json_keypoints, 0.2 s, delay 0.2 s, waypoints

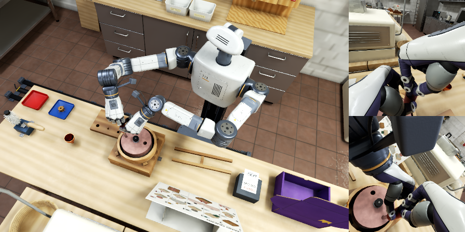R 584 -244 1165, 0 0 -100, 68 73 0, 0, tips 15 42 124, 24 50 126, 6 49 125, -10 41 60, -21 40 55. L 590 -237 1129, 13 -66 -74, -97 -22 3, 14, tips 16 -23 124, 16 -59 125, 6 -45 63, -10 -43 56, -22 -42 51. Base. Camera 937 243 2134, -46 -26 -85, -55 83 4
{"right": {"points": [583.8, -244.4, 1284.8, 577.2, -251.6, 1164.8, 590.8, -237.0, 1164.9], "thumb": [15.2, 41.6, 123.5], "index": [23.7, 50.1, 125.7], "middle": [5.7, 49.2, 125.0], "ring": [-10.1, 41.3, 60.3], "little": [-21.1, 40.1, 54.9]}, "left": {"points": [574.4, -158.1, 1217.5, 573.7, -241.2, 1129.3, 606.6, -233.7, 1128.4], "thumb": [16.0, -23.0, 124.4], "index": [16.3, -59.0, 125.1], "middle": [6.5, -44.6, 63.1], "ring": [-10.3, -42.9, 56.2], "little": [-21.9, -42.0, 50.7]}, "base": [0.0, 0.0, 0.000]}

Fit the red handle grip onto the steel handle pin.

{"right": {"points": [582.5, -243.0, 1277.9, 576.6, -251.4, 1157.9, 590.4, -236.5, 1157.9], "thumb": [15.4, 43.7, 122.7], "index": [22.8, 48.3, 124.7], "middle": [5.4, 48.7, 124.9], "ring": [-10.4, 41.6, 59.0], "little": [-20.6, 40.1, 55.2]}, "left": {"points": [574.1, -158.3, 1217.2, 580.4, -239.9, 1128.9, 599.9, -235.5, 1128.4], "thumb": [17.2, -35.2, 122.1], "index": [17.7, -47.6, 121.4], "middle": [6.5, -44.7, 63.1], "ring": [-10.6, -42.4, 56.0], "little": [-21.5, -42.0, 50.6]}, "base": [-0.1, 0.2, 0.001]}
